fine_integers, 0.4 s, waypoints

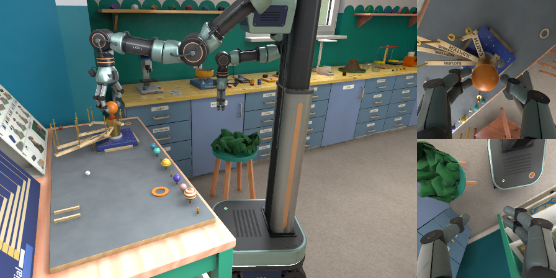R 175 -255 46, 0 -3 -100, 13 99 -3, 60, tips 0 -39 146, 12 38 146, -12 38 146. L 619 152 163, 0 0 -100, -47 -88 0, 49, tips 0 33 145, 12 -34 147, -12 -32 147. Base. Camera 291 1216 477, -3 -92 -39, -100 3 1
17484,-25474,4615,1995,31303,-531,5952,0,-3890,14552,1151,3771,14635,-1152,3771,14635,61860,15169,16289,30464,-7610,-21,4932,0,3348,14529,1152,-3367,14672,-1151,-3222,14673,0,0,0

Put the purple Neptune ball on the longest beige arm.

17474,-25475,4620,1995,31299,-530,5982,0,-3874,14561,1152,3826,14649,-1151,3826,14649,60988,16245,18377,30430,-7752,-7,5071,0,3399,14531,1152,-3352,14677,-1152,-3293,14675,-2,15,1
